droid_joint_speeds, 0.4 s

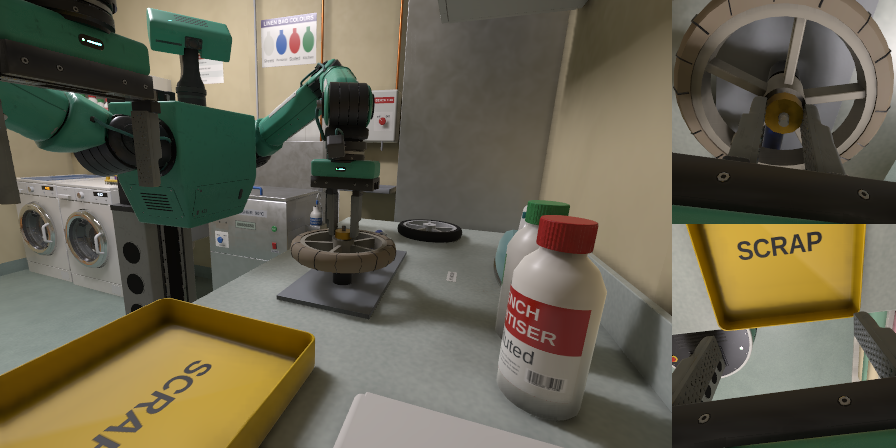R joints 13 116 -6 107 117 -90 12, 420 -553 217, 0 0 -100, 0 -100 0, 110. L joints 119 -17 -118 65 -48 73 156, 552 -217 111, 0 0 -100, -100 6 0, 29. Torso joints 585. Base. Camera 710 -753 248, -30 93 -22, 95 31 2

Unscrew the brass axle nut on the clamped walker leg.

[0.00, 0.00, 0.00, 0.00, 0.00, 0.00, 0.00, 0.00, -0.07, 0.03, 0.10, 0.01, -0.15, 0.06, -0.70, 0.63, 0.000, 0.000, 0.000, 0.000]
